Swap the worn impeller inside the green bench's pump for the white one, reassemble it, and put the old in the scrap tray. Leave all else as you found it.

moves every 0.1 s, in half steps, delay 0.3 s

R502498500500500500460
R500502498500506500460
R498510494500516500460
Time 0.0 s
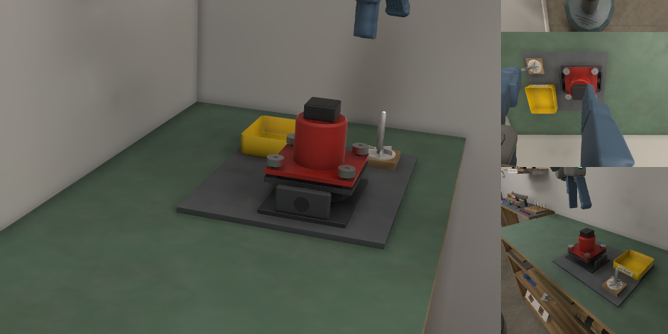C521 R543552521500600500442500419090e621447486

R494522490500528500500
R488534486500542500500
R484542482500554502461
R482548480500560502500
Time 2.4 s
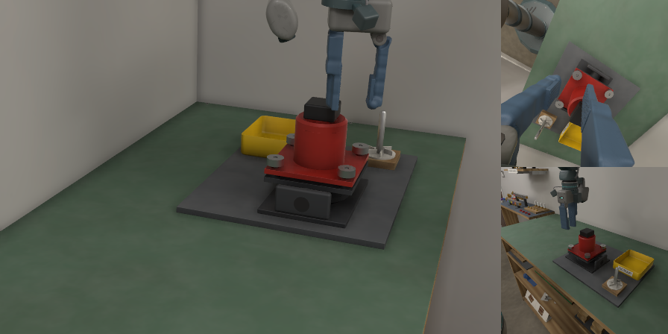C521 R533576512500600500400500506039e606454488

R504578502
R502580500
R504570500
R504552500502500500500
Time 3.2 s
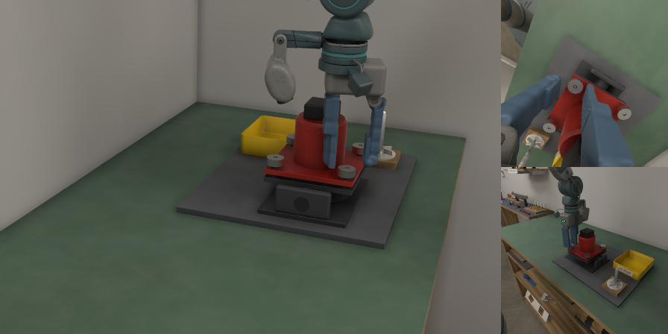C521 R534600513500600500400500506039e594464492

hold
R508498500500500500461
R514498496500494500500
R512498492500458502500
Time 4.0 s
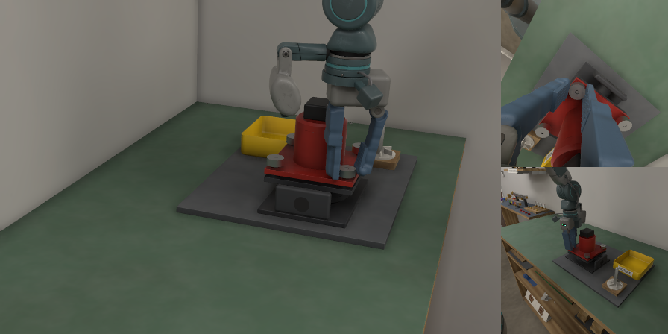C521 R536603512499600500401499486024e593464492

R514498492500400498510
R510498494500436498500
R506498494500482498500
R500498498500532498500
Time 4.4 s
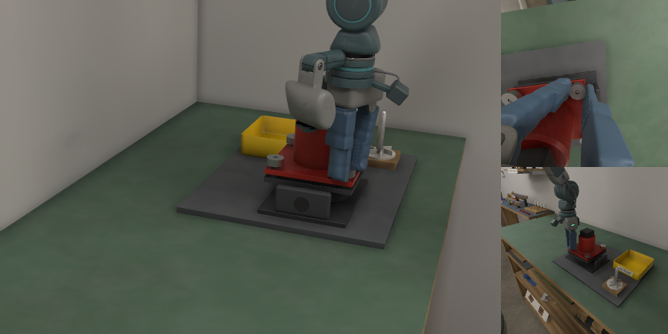C521 R536603510499600500439500421024e594464491

R496498502500570500500
R496498504500586500500
R496496506500588500500
R496496506500588500500
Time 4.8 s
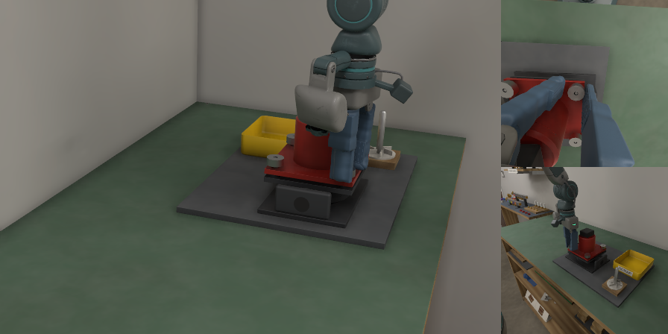C521 R537603509500600500440500420034e594463491

R498496506500588500500
R498498506500588500500
R498498508500582500500
R500498506500552500500
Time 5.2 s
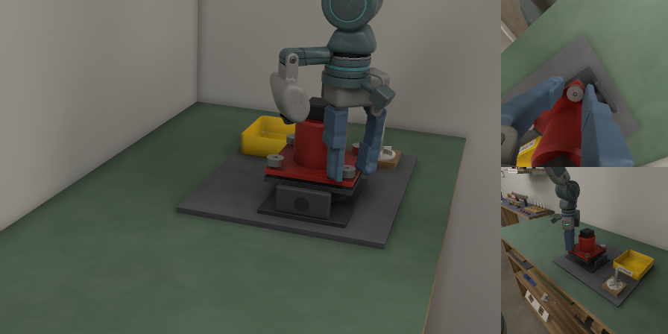C521 R535603510500600500404500473034e593464491

hold
hold
R502496500502500502500
hold
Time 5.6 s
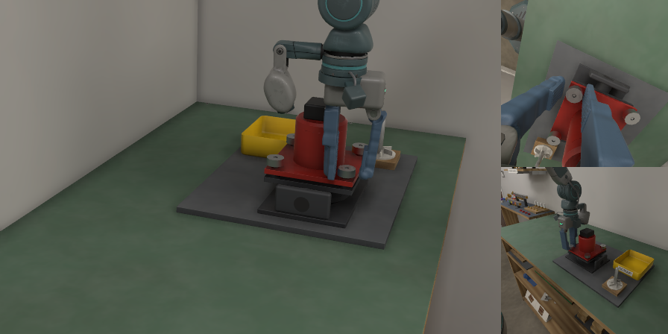C521 R535603512501600500402501520034e593465492

R504498500500500500500
R504498500500500500466
R506498500
R508498496500492500500
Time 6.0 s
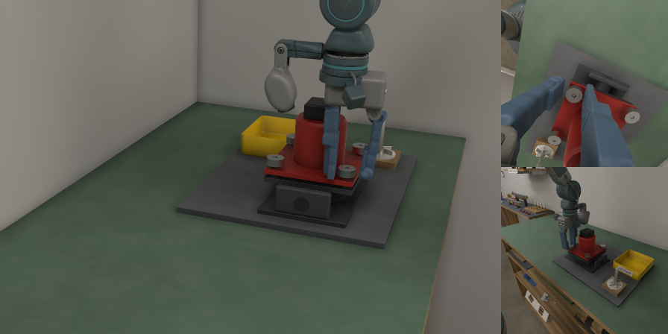C521 R535602512500600500402500521034e593465492

R510498494500456500500
R510498490498416500500
R514498490500396498500
R516498490500392498500
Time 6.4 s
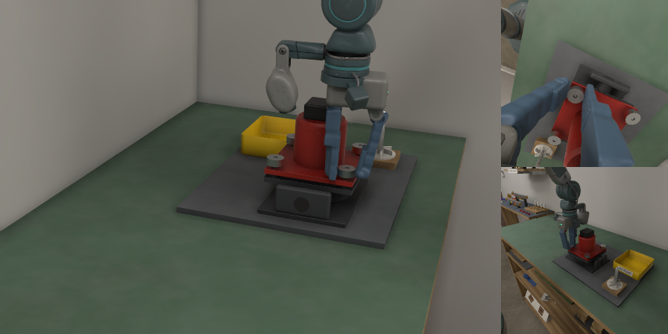C521 R535603511500600500401500515026e593464492

R518498494500392498500
R520498496500394498500
R520498498500394498500
R520498500500400498510
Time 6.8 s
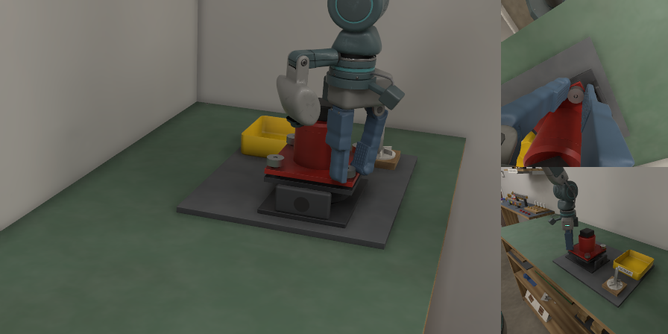C521 R537603509499600500417499444025e594463491

R514498500500436498509
R508498498502484498500
R496498498502540498500
R490498498500582498500
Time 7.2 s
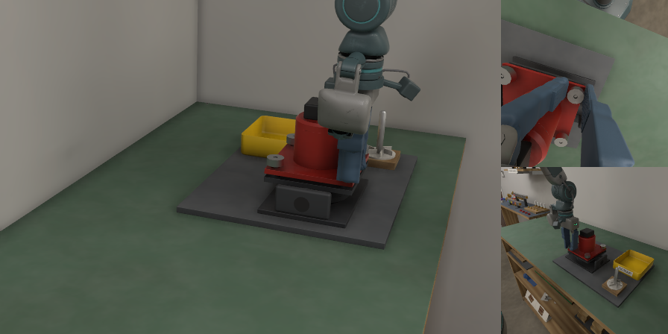C521 R540603509499600499476499403035e595462491

R486498502500602500500
R488498506500606500500
R490496508500606500500
R492498510500606502500
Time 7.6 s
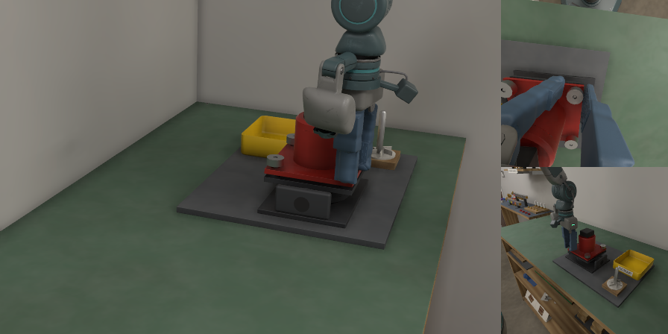C521 R538603508501600500443500418034e595463490

R494498512502606502500
R496496512500600500466
R502496508500564500500
R508498502500516500500
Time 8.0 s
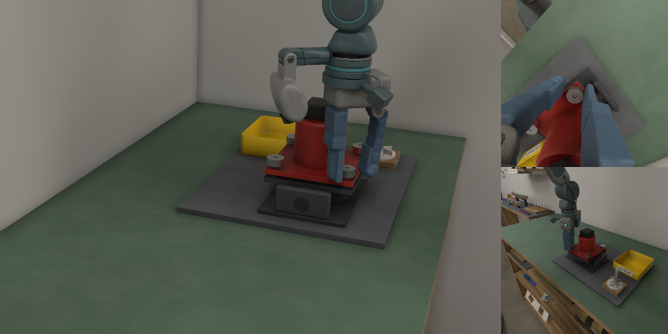C521 R536603510500600500402500482034e593464491

R510498494500460500500
R510496490500416500500
R514496490500396500500
R516496490500392500500
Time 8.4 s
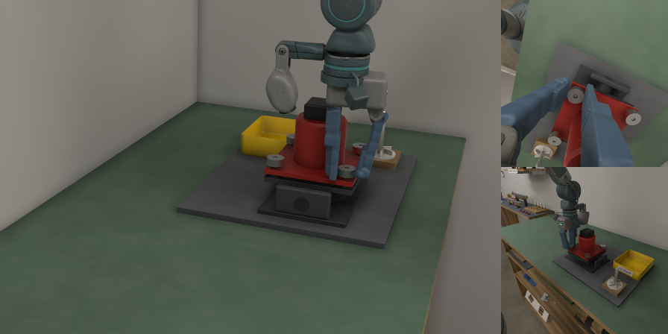C521 R535603511500600500401500515025e593465492

R518496494500392498500
R518496496500392498500
R520496500500392498500
R518496502500400498510
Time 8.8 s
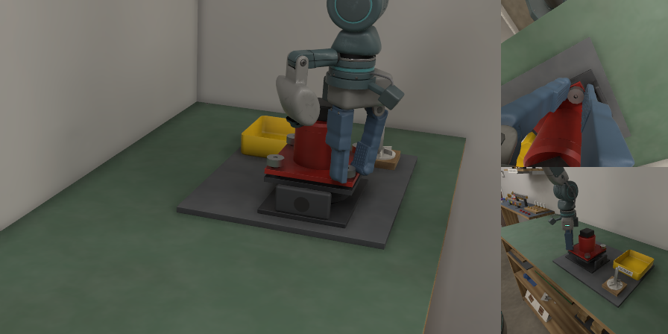C521 R537603509499600500417499444025e594463491

R514496500500436498509
R508496496500484498500
R498496496502540498500
R490498500502582500500
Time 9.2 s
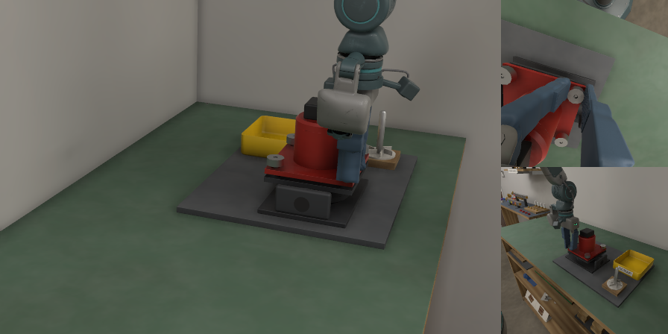C521 R539603509499600500475499403025e595462491

R486500502500602500500
R488498506500606500500
R490498508500606500500
R492498510500606502500
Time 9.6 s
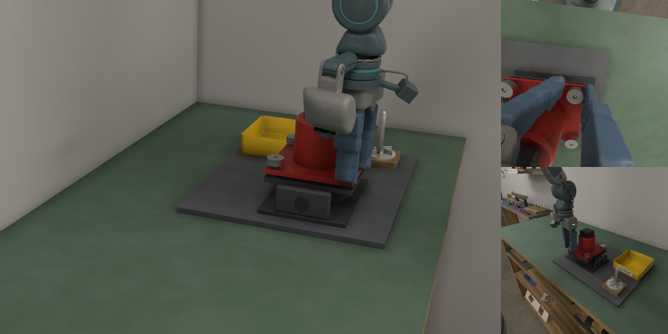C521 R538603508500600500443500418034e595463490

R494496512500606502500
R496496512500600500466
R502498508500562500500
R508498502500516500500
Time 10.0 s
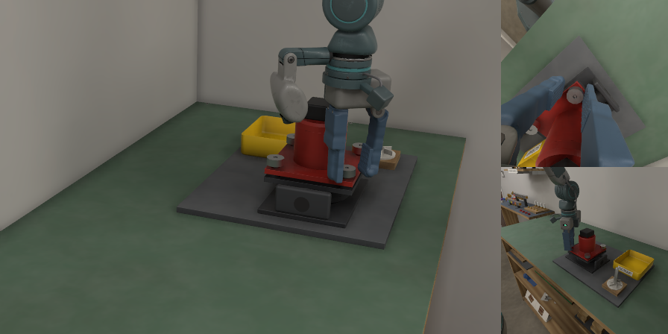C521 R535603510500600500402500483034e593464491

R510496494500460500500
R510496490500416500500
R514496488500396500500
R516496490500392500500
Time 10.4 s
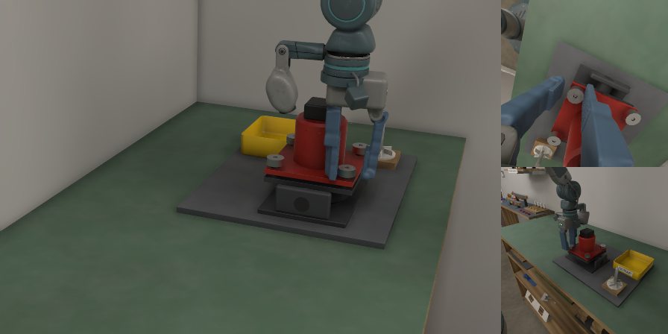C521 R535603511500600500401500515034e593464492

R518496492500392498500
R520496494500392498500
R520496498500392498500
R520496500500400498510
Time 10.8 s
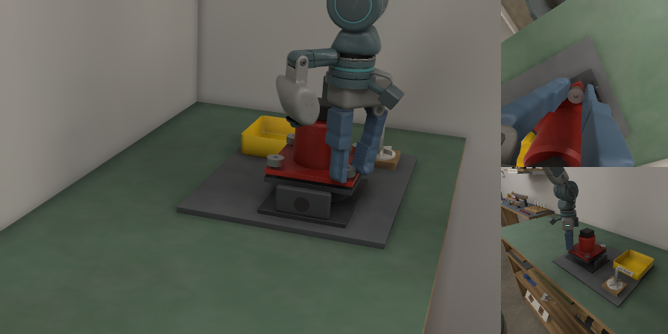C521 R537603509499600500417499444025e594463491

R516496500500436498509
R510496496502482498500
R498496498502540498500
R488498498500584500500
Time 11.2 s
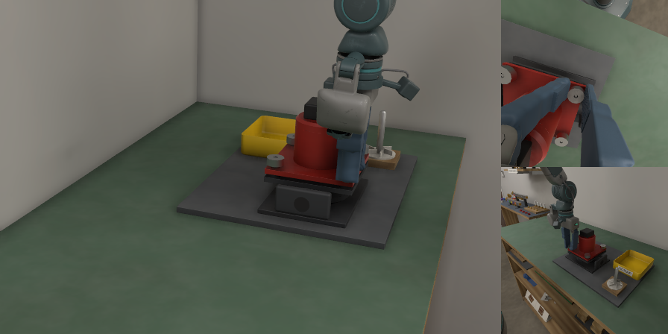C521 R539603509499600499475499403026e595462491

R486500502500602500500
R488498504500606500500
R490496508500606500500
R492498510500606500500
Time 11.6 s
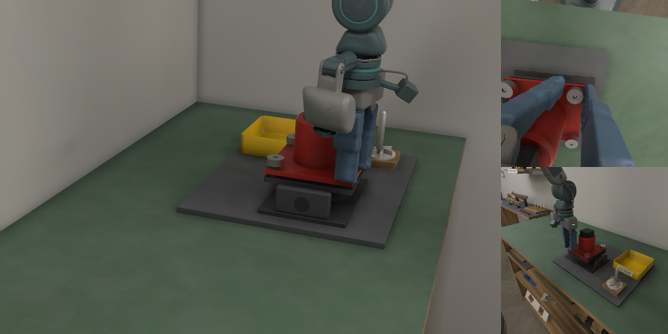C521 R538603508500600500442500418034e595463490

R494498512500606500500
R496498512500598502466
R502496508500562502500
R508496502500516500500
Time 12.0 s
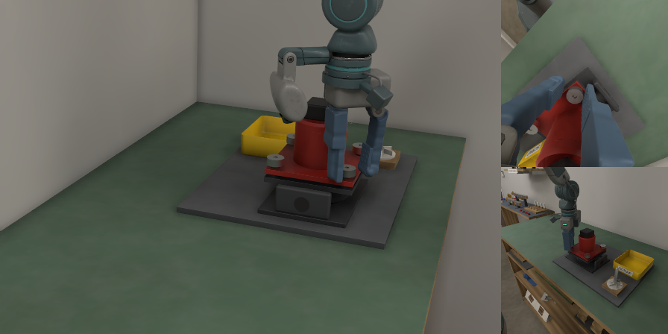C521 R535603510501600500401501483034e593464491

R508496496502460500500
R510496492502416500500
R512496490500396500500
R514496492500392498500
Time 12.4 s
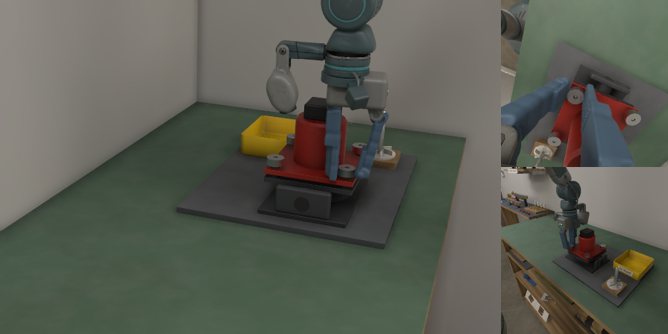C521 R535603511500600500401500515025e593464492

R516496494500392498500
R518496496500392498500
R518496500500392498500
R518496502500400498500
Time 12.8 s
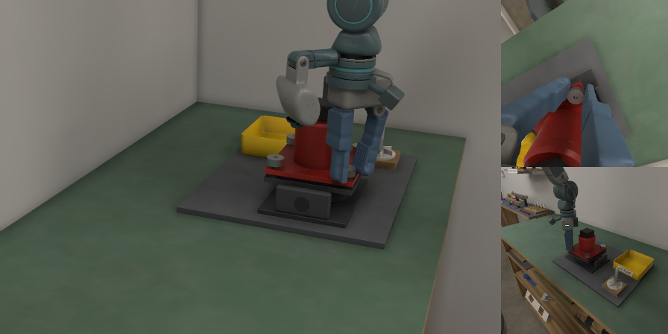C521 R537603509499600500417500444025e594463491

R514496504500436498500
hold
hold
hold
